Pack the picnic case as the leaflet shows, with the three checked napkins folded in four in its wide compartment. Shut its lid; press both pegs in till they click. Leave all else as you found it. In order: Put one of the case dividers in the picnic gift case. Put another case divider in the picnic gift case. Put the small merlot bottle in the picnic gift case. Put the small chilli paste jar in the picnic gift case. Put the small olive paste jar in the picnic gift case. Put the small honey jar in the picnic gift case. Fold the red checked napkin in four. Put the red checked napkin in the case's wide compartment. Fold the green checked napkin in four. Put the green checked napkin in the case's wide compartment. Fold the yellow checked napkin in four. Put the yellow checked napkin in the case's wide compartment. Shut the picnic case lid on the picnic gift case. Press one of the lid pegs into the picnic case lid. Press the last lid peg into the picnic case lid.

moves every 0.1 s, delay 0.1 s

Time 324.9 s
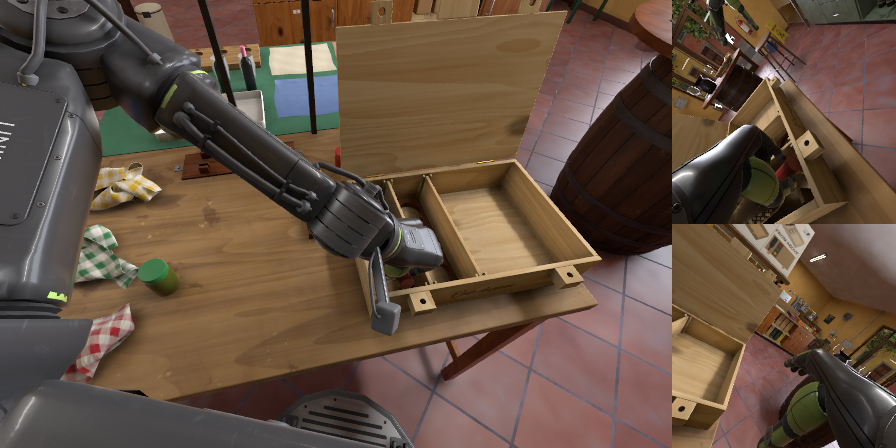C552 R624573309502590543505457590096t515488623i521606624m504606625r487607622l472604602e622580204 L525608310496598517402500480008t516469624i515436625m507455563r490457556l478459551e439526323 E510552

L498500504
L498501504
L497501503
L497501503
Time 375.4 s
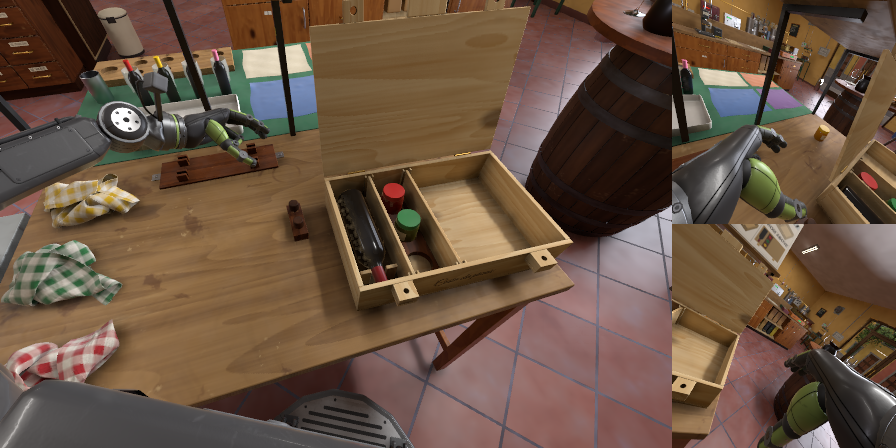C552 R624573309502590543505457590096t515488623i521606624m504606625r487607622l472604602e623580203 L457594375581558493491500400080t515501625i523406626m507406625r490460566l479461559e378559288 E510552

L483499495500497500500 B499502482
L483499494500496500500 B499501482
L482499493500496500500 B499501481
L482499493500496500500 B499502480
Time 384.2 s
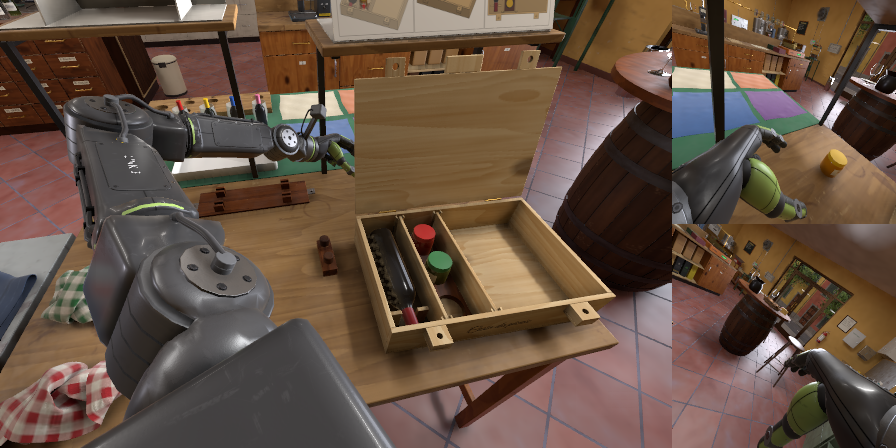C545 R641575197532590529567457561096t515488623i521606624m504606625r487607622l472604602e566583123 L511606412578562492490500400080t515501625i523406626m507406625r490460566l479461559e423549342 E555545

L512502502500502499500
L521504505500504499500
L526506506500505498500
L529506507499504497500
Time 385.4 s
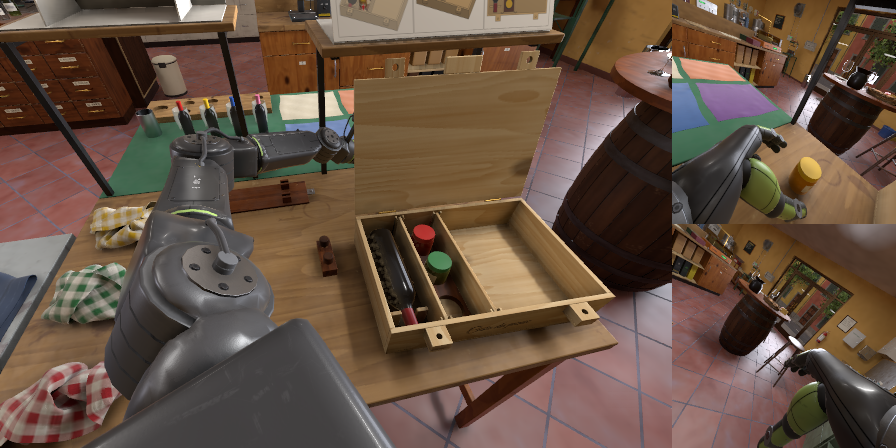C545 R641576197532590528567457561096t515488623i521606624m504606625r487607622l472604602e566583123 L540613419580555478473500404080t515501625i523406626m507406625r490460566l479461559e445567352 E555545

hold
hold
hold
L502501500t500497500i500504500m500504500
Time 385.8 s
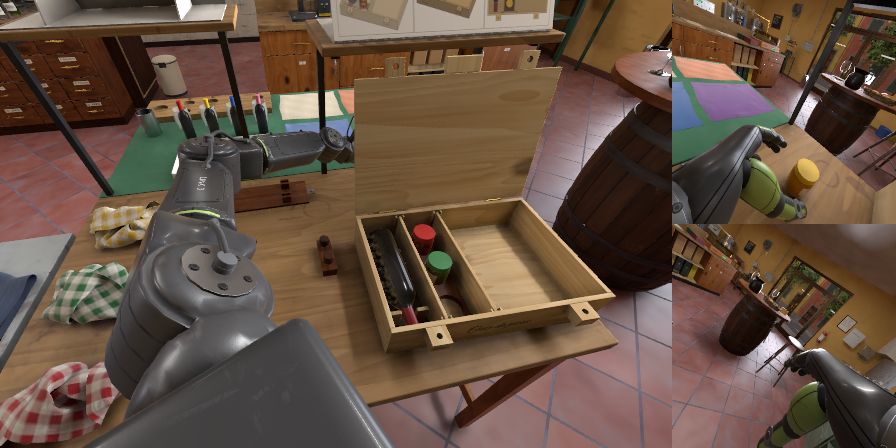C545 R641575197532590529567457561096t515488623i521606624m504606625r487607622l472604602e566583123 L541613419581554477472500404080t515501625i523406626m507406625r490460566l479461559e447568353 E555545

L505502500
L509504499
L512506499t500499500i501500500
L513507498t500492500i500504500m500505499r500500498l500500499
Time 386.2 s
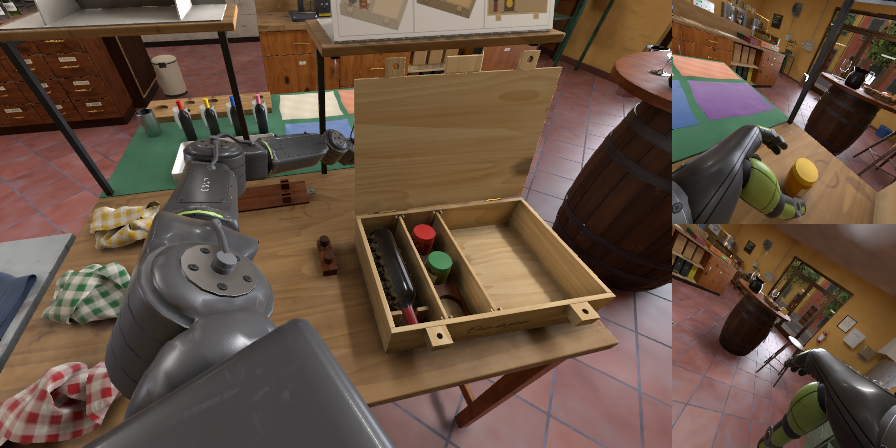C545 R641575197532590529567457561096t515488623i521606624m504606625r487607622l472604602e566583123 L544615419581555477472500404073t515498625i523410626m507410625r490460566l479461559e448569353 E555545

L513507498t500499500i500501500m500502500r499500500l500499500
L513507498t500492500i500505500m500504500r500500498l500500499
L513507497t500503500i500498500m500497501r500500501l500500501
L512507496m500497500
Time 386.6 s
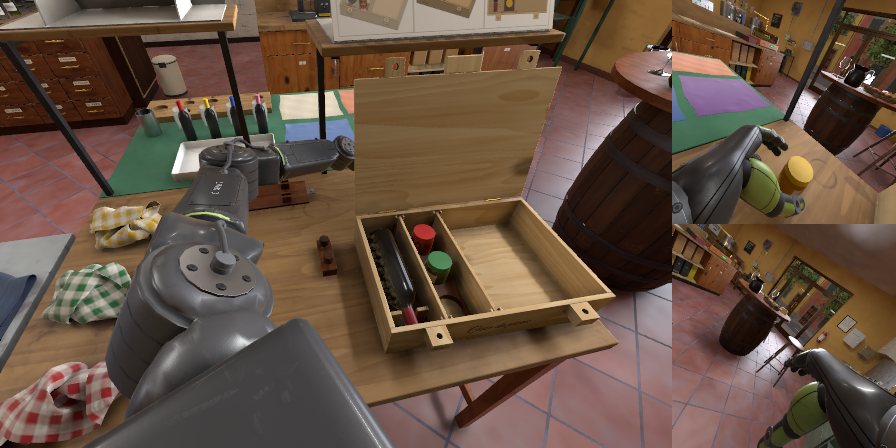C545 R641576197532590528567457561096t515488623i521606624m504606625r487607622l472604602e566583123 L550618418581554477472500404064t515492625i524413626m507413625r490460565l479461559e453572354 E555545

L511507496
L508505497
L506504497
hold
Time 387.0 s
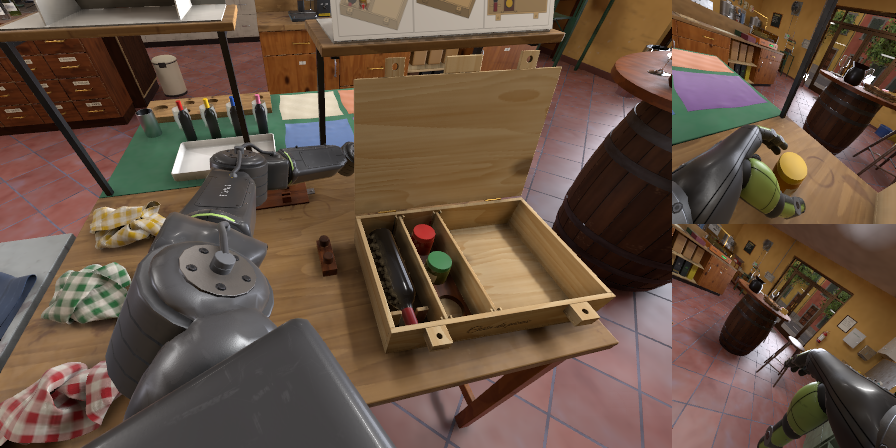C545 R641576197532590528567457561096t515488623i521606624m504606625r487607622l472604602e566583123 L554621417581554477472500404071t515496625i524410626m507410625r490460566l479461560e457574354 E555545

hold
hold
Lt500498500i500504500m500505500
hold
Li500504500m500505500
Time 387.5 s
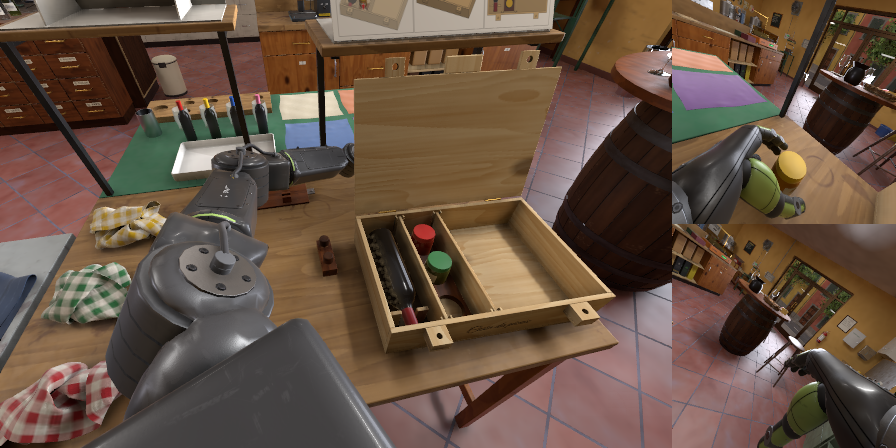C545 R641576197532590529567457561096t515488623i521606624m504606625r487607622l472604602e566583123 L555622417581554477472500404069t515496625i524412626m507412625r490460566l479461560e457575354 E555545

Lt500498500i500504500m500505500
Li500504500m500505500
Lt500498500i500504500m500505500
Lt500498500i500505500m500505500
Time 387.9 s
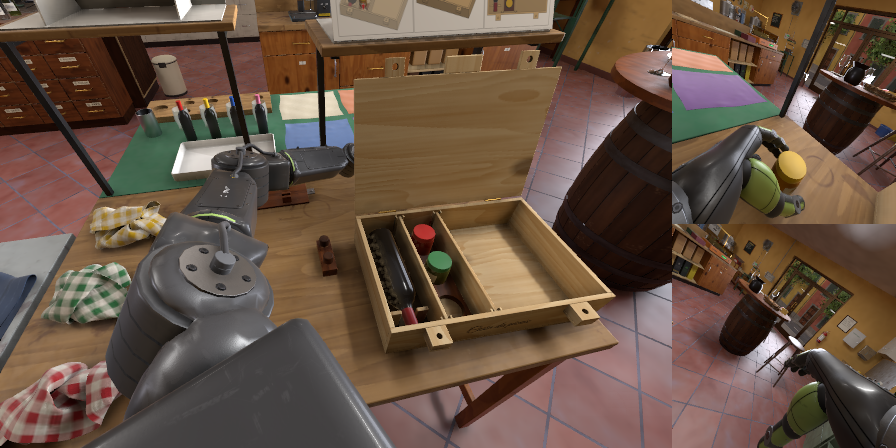C545 R641576197532590529567457561096t515488623i521606624m504606625r487607622l472604602e566583123 L555622417581554477472500404061t515494625i524417626m507419625r490460566l479461560e457575354 E555545

Lt500498500i500505500m500505500
Lt500498500i500505500m500499500
Lt500497500i500505500m500498500
Li500506500
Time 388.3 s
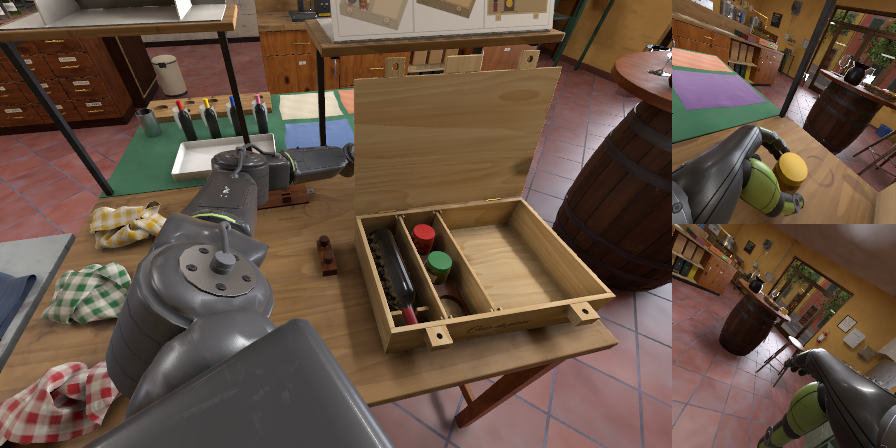C545 R641576197532590528567457561096t515488623i521606624m504606625r487607622l472604602e566583123 L555622417581554477472500404055t515492625i524423626m507421625r490460566l479461560e457575354 E555545

Lt500497500i500501500
Lt500497500i500499500
Lt500496500
Lt500496500
Lt500495500
Lt500495500
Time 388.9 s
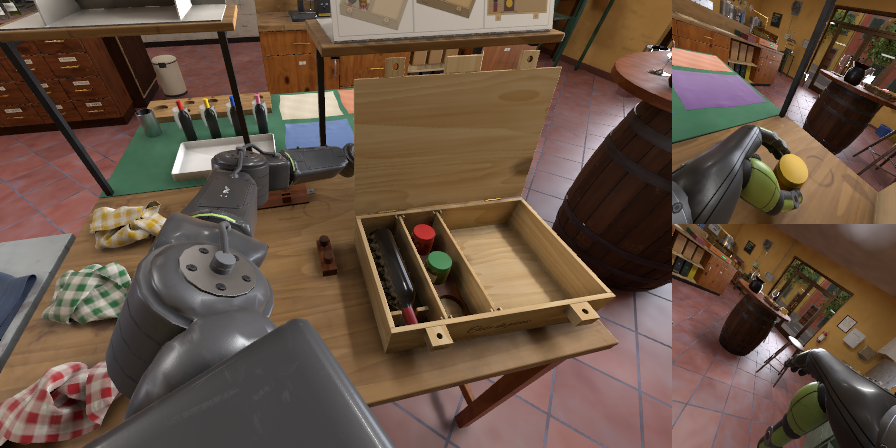C545 R641576197532590529567457561096t515488623i521606624m504606625r487607622l472604602e566583123 L555622417581554477472500404050t515486625i524424626m507420625r490460566l479461560e457575354 E555545

Lt500497499i500503499m500502499
Lt500491498i500506499m500505499r500500498l500500498
Lt501483496i499511498m499509498r500500497
Lt502478495i499512498m499510498l501500497
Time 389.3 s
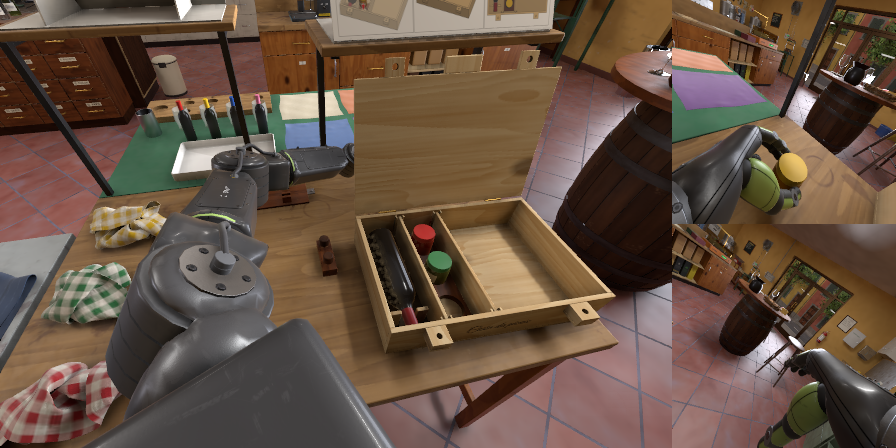C545 R641576197532590529567457561096t515488623i521606624m504606625r487607622l472604602e566583123 L555622417581554477472500404045t515483624i524425625m507422625r490460566l479461559e457575354 E555545

Li499513498r500500497
Lt502479496i498515498m500510498r500500497l501499497
Li498515497r500500497
Lr500500497l500500498
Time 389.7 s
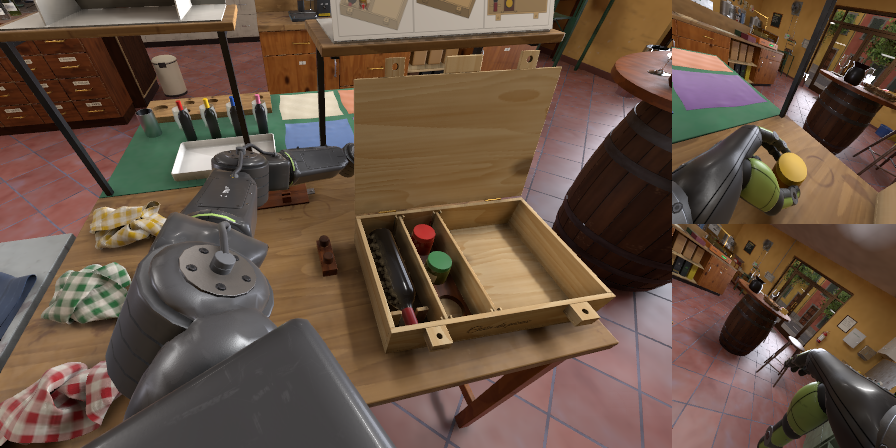C545 R641576197532590528567457561096t515488623i521606624m504606625r487607622l472604602e566583123 L555621417581554477473500404041t515481624i524425626m506425625r490460561l479460555e457575354 E555545

Lt502478495r500499497l500500498
hold
Lt502477495i499513497m500508498r500499498l500499498
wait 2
L496495501r499499499l500499499
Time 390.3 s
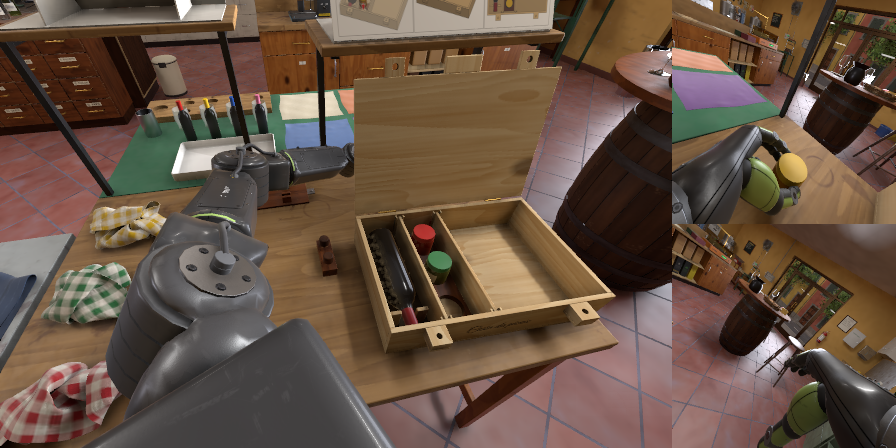C545 R641576197532590529567457561096t515488623i521606624m504606625r487607622l472604602e566583123 L555621417581554477472500404041t515482624i524426625m506425625r490459557l478459552e457575354 E555545

L492490502
L490486502
L490486502r500499499
L490487502
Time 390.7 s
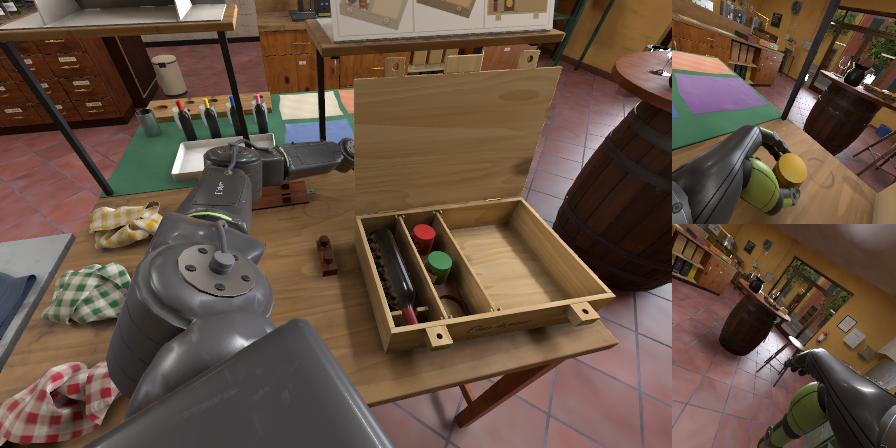C545 R641576197532590528567457561096t515488623i521606624m504606625r487607622l472604602e566583123 L551618418580555477472500404041t514482624i524426625m506425625r490458557l478458551e455573354 E555545

L491488502
L494492501
hold
hold
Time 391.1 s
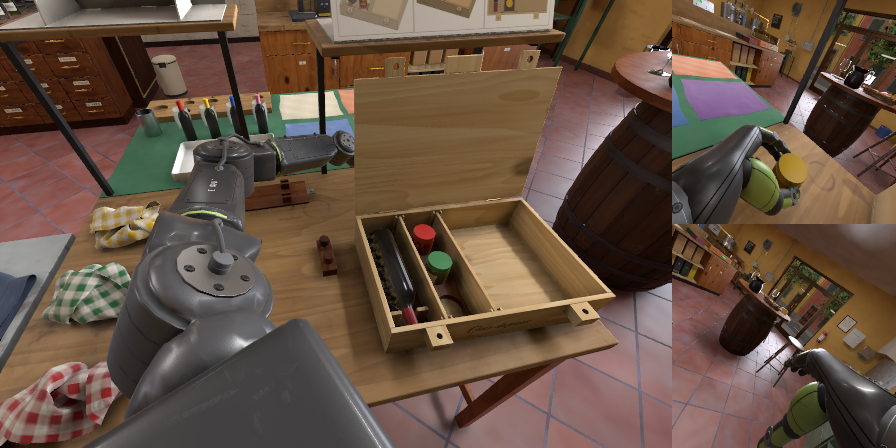C545 R641575197532590528567457561096t515488623i521606624m504606625r487607622l472604602e566583123 L548615418581555477472500404041t514482624i524426625m506425625r490458556l478458551e452570354 E555545

hold
L493496499500498501500
L484493499500497501500
L475490498501496501500
L470490496501496502500
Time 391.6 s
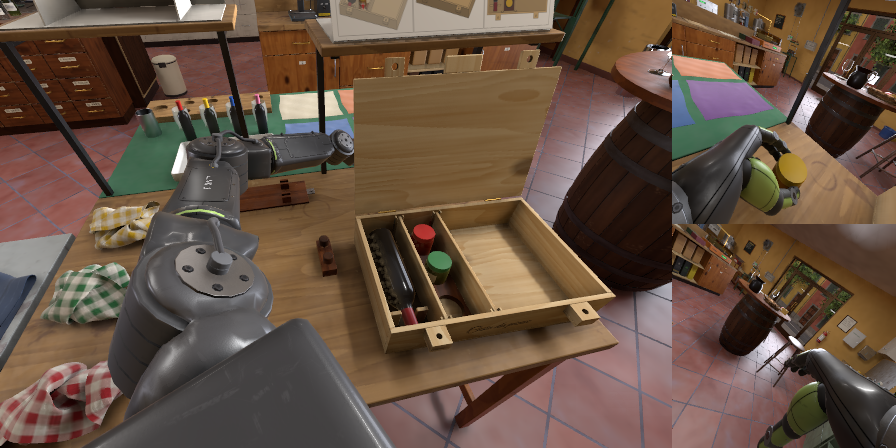C545 R641576197532590528567457561096t515488623i521606624m504606625r487607622l472604602e566583123 L545613418581555479475500403041t514482624i524426625m506425625r490458556l478458551e448568353 E555545

L465490494501495503500
L462490493500494503500
L461491491500494502500t504477495r500499500
L461492489500495502500
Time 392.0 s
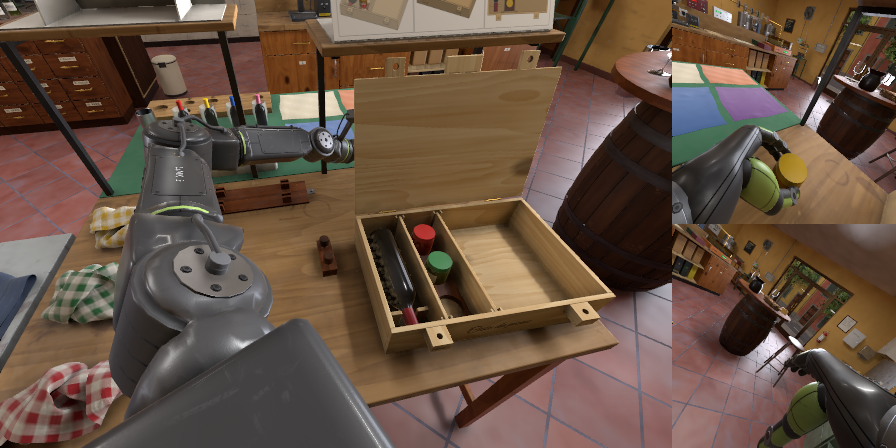C545 R641575197532590528567457561096t515488623i521606624m504606625r487607622l472604602e566583123 L531610416580559486483500402041t514482624i524426625m506425625r490458556l478458551e436559350 E555545

L461493488500495502500
L461494487500495502500
L463496486500495501500
L463497485500495501500
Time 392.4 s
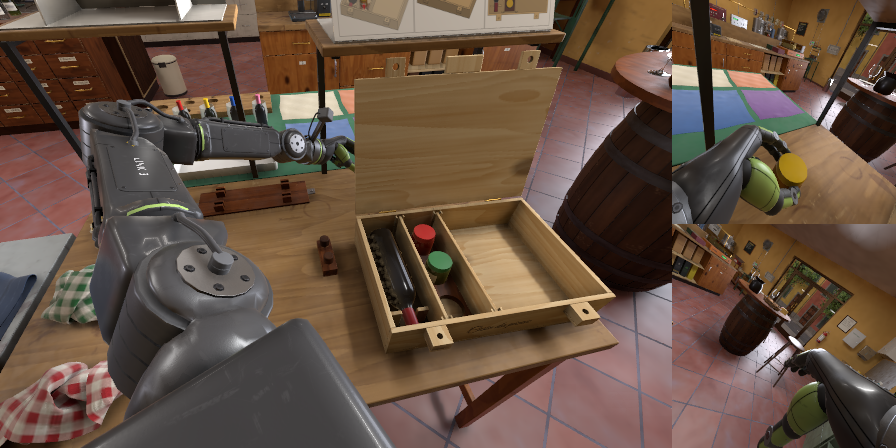C545 R641575197532590529567457561096t515488623i521606624m504606625r487607622l472604602e566583123 L513608412579561493491500400041t515482624i524426625m506425625r490457556l478458551e423550342 E555545

L464498484500496500500
L463500482500496499500
L465502479500497498500
L466503477500497498500
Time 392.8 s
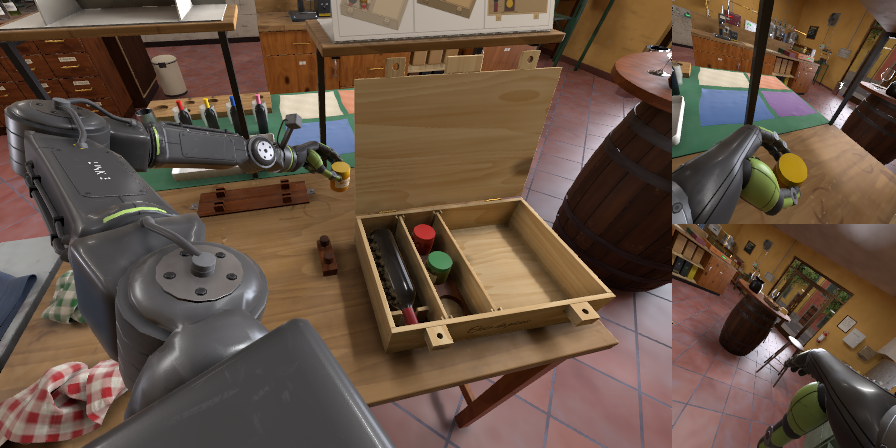C545 R641575197532590529567457561096t515488623i521606624m504606625r487607622l472604602e566583123 L497607405580561499498500400041t515482624i524426625m506425625r490457556l478458551e412546331 E555545

L469504476500497498500
L469506475500497498500
L471508474500498498500
L474511473499498498500
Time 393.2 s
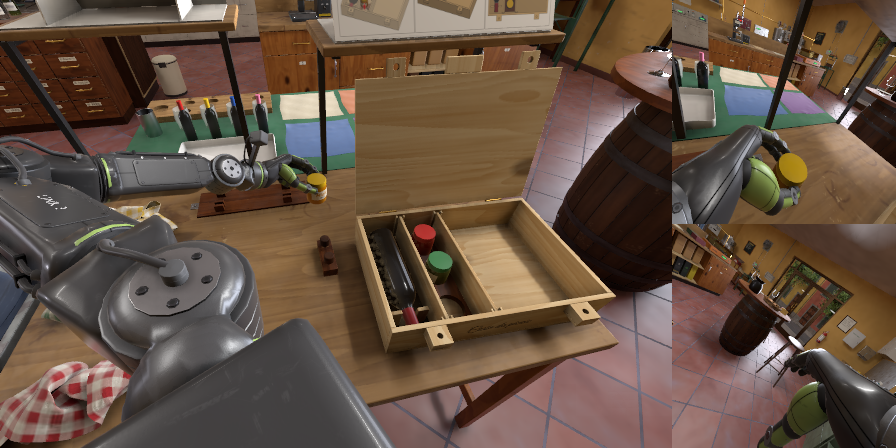C545 R641575197532590529567457561096t515488623i521606624m504606625r487607622l472604602e566583123 L482609395581558503504500400041t515482624i524426625m506425625r490457556l478458551e401553315 E555545

L481514476499498497500
L486516482500498498500
L494516491500499499500
L499514498
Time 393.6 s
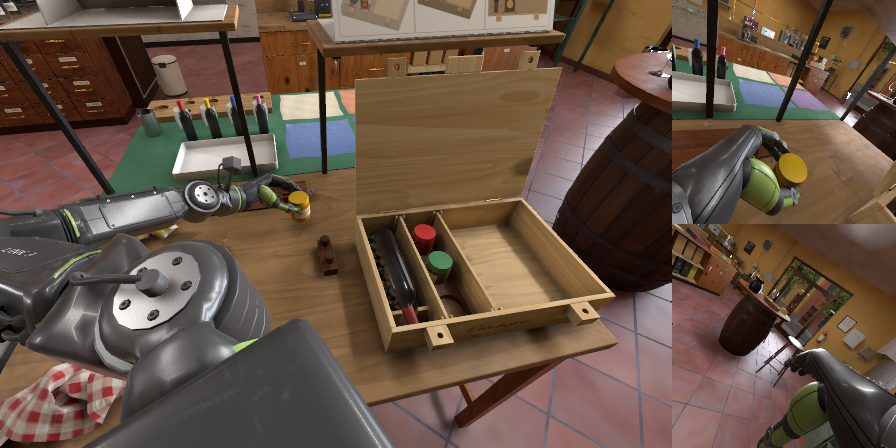C545 R641575197532590529567457561096t515488623i521606624m504606625r487607622l472604602e566583123 L473615385583555506507500400041t515482624i524426625m506425625r490457556l478458551e396564299 E555545

L500508501
hold
hold
L501498500
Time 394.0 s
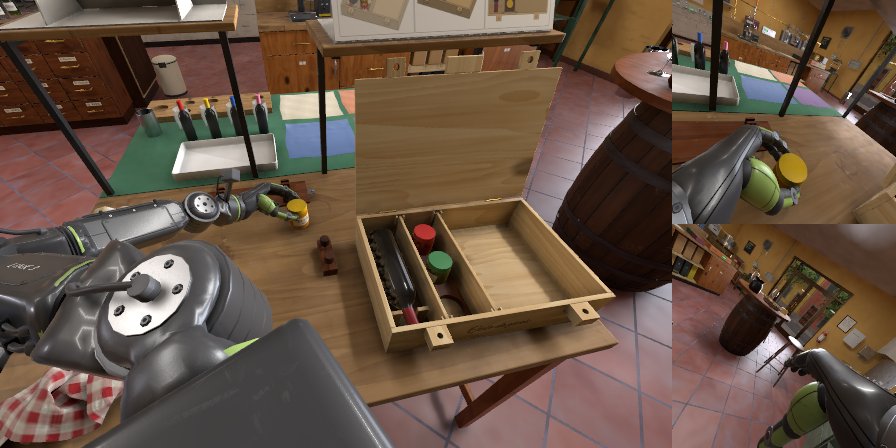C545 R642575197532590529567457561096t515488623i521606624m504606625r487607622l472604602e566582123 L473619384584555506507500400041t515482624i524426625m506425625r490457556l478458551e396568297 E555545

hold
hold
L501501501m500509497
L501502501
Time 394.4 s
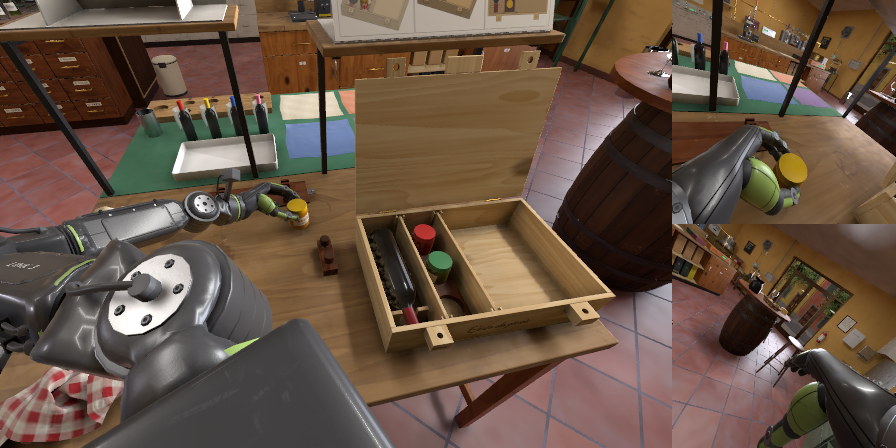C545 R641575197532590529567457561096t515488623i521606624m504606625r487607622l472604602e566583123 L473619384584555506507500400041t515482624i524426625m506425625r490457556l478458551e396568298 E555545

L500502500
L500502500
L501502500
L501502500
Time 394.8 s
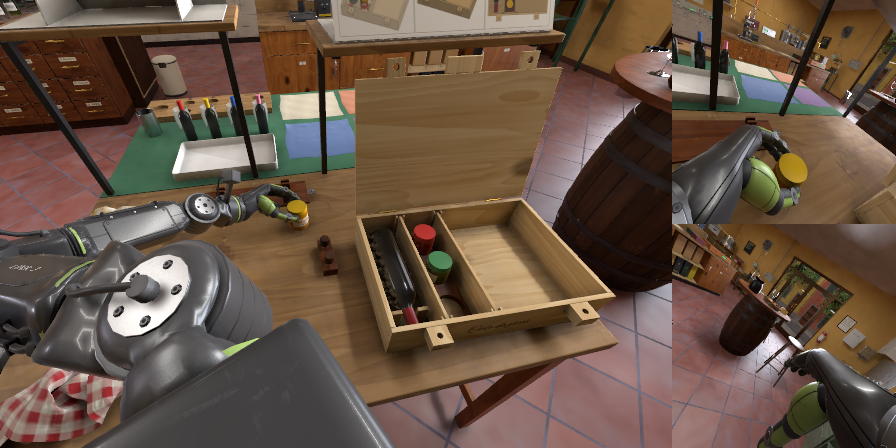C545 R641575197532590529567457561096t515488623i521606624m504606625r487607622l472604602e566583123 L473620384584555506507500400041t515482624i524426625m507425624r490457556l478458551e396569297 E555545

L501502501
L500503501
L501503500
L501499500
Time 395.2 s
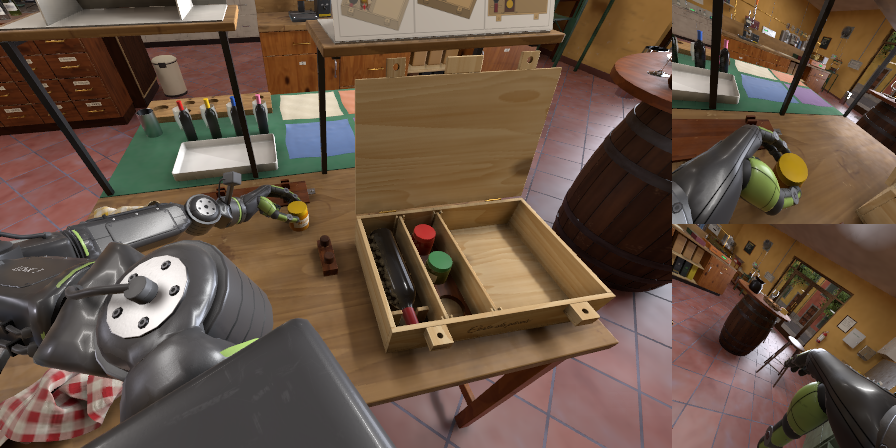C545 R641575197532590529567457561096t515488623i521606624m504606625r487607622l472604602e566583123 L473621384584554506507500400041t516482624i524426625m507426624r490457556l478458551e396570297 E555545

hold
hold
hold
hold
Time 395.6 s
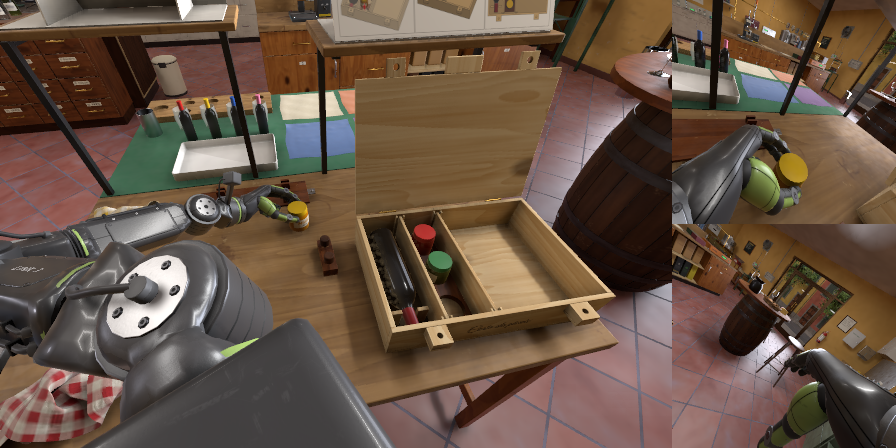C545 R642575197532590529567457561096t515488623i521606624m504606625r487607622l472604602e566583123 L473621384584555506507500400042t516482624i524426625m507425624r490457556l478458551e396570298 E555545

hold
Lt501484497i498509498m500506498
L501500500t500495500i500503500m500502500
Lt500501500i500499500m500499500
Lt500503500i500497500m500497500
Lt500505500i500494500m500495500
Lt499516499i500482499m500482500r500500503l500500503
Lt499514500i500485500m500486501r500502506l501502505
Lt499509500i500491500r500501504l500501503
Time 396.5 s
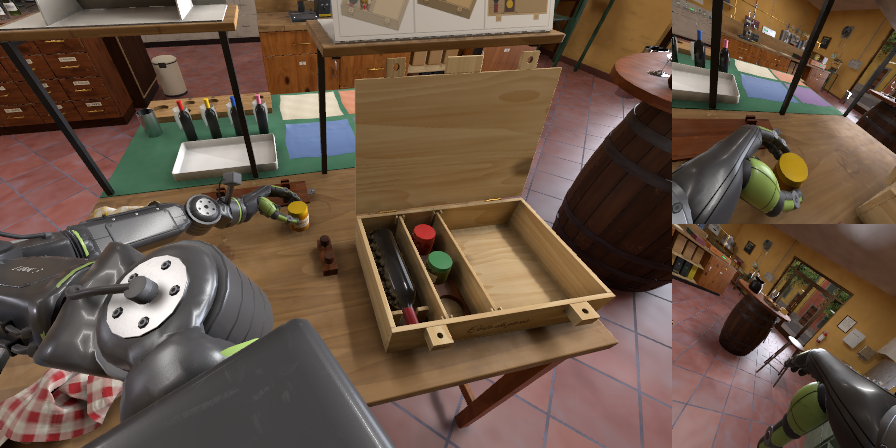C545 R641575197532590529567457561096t515488623i521606624m504606625r487607622l472604602e566583123 L473621384584555506507500400057t516490625i524417626m507418625r490457557l478458552e396570297 E555545

Lt500502500r500502505l501503504
Lt500499500r500501504l500501504
Lr500502504l501501503
Lr500500502
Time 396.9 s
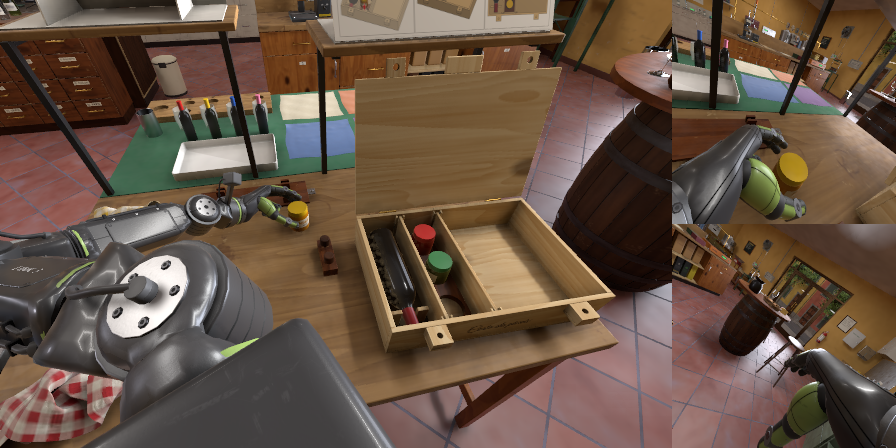C545 R641575197532590529567457561096t515488623i521606624m504606625r487607622l472604602e566583123 L473621384584555506507500400075t515498624i524408626m507408625r490459563l479461558e396570297 E555545

Lr500500501l500500501
Lr500500501l500500501
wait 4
L501500501
L502500501
hold
hold
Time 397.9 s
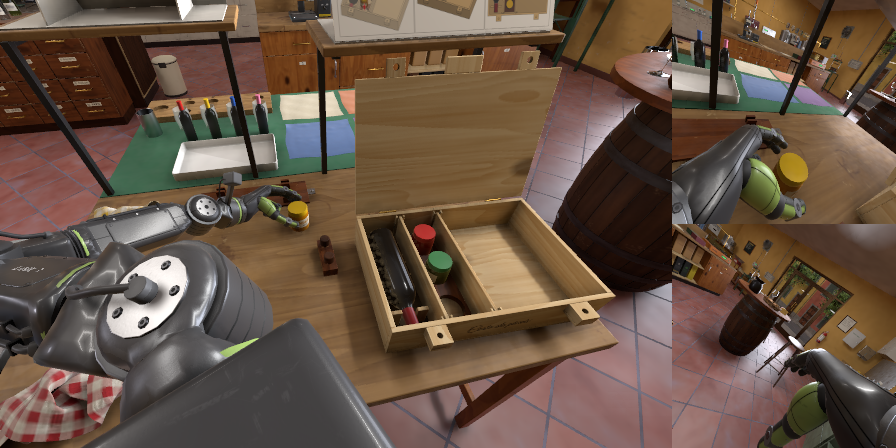C545 R641575197532590529567457561096t515488623i521606624m504606625r487607622l472604602e566583123 L473621384584555506507500400074t515498624i524408626m507408625r490460566l479461560e396570298 E555545

L501499501
L500496500500500503500
L500494499500501506500
L501491498500503510500
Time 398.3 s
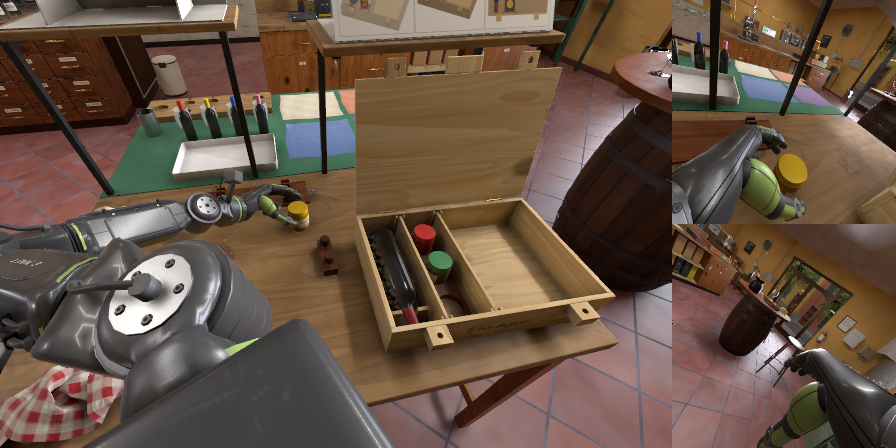C545 R642575197532590529567457561096t515488623i521606624m504606625r487607622l472604602e566583123 L473620384582557506507500400074t515498624i524408626m507408625r490460566l479461560e396567299 E555545

L502489498500504513500
L503490499500504513500
L503492499500504513500
L503493499501504514500e523446526
